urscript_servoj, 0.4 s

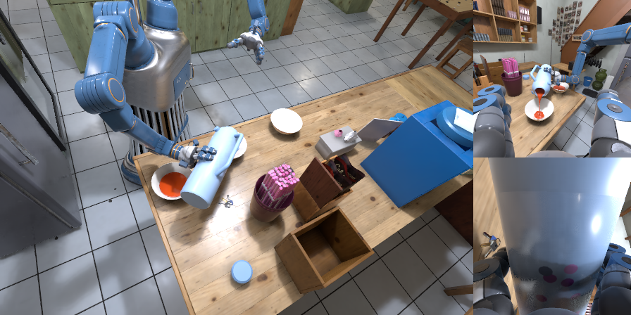R joints 67 70 13 106 -60 -78 -23, 467 -413 166, 100 -6 0, 0 2 100, 103, tips 0 -60 116, 16 65 117, -14 66 117. L joints 28 49 14 104 54 70 -52, 447 65 358, -4 -100 -7, -99 3 12, 115, tips 0 72 116, 15 -71 117, -15 -71 117. Torso joints 304. Camera 604 -888 954, -5 57 -82, 95 29 14
servoj([1.1695, 1.2175, 0.2272, 1.8552, -1.0425, -1.3697, -0.4089]) # right
rq_move(26) # right
set_thumb([0.000, -0.060, 0.116]) # right
set_index([0.016, 0.065, 0.117]) # right
set_middle([-0.014, 0.066, 0.117]) # right
servoj([0.4942, 0.8552, 0.2398, 1.8222, 0.9447, 1.2272, -0.8993]) # left
rq_move(0) # left
set_thumb([0.000, 0.072, 0.116]) # left
set_index([0.015, -0.071, 0.117]) # left
set_middle([-0.015, -0.071, 0.117]) # left
set_torso([0.304])

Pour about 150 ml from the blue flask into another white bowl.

servoj([1.1688, 1.2106, 0.2279, 1.8651, -1.0422, -1.3772, -0.4194]) # right
rq_move(59) # right
set_thumb([0.000, -0.029, 0.116]) # right
set_index([0.015, 0.048, 0.120]) # right
set_middle([-0.013, 0.051, 0.120]) # right
servoj([0.4961, 0.8539, 0.2396, 1.8246, 0.9442, 1.2281, -0.9015]) # left
